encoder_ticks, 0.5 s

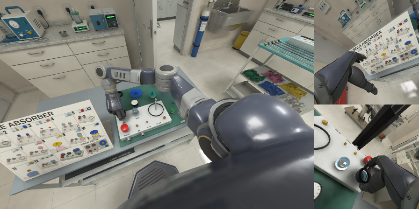R joints 3 79 -87 43 112 -105 -133, 479 -13 105, 1 12 -99, -99 11 0, 50, tips 15 14 124, 24 79 126, 6 79 125, -10 43 56, -22 42 51. L joints -91 -67 146 124 83 -114 16, 319 371 309, 0 0 -100, -100 0 0, 96, tips 15 12 123, 21 -106 124, 4 -106 125, -13 -107 122, -28 -104 102. Torso joints 557. Base. Head -30 54. Camera 97 -35 629, 51 -30 -81, -50 -86 0
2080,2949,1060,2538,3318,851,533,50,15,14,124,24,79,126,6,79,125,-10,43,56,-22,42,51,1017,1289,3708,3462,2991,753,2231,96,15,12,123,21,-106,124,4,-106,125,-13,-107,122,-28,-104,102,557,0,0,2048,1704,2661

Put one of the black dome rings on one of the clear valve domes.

2077,2939,1058,2529,3311,858,523,35,16,28,123,24,72,125,6,73,124,-10,43,56,-21,41,52,1017,1289,3709,3462,2991,753,2231,96,15,12,123,21,-106,124,4,-106,125,-13,-107,122,-28,-104,102,557,0,0,2048,1704,2661
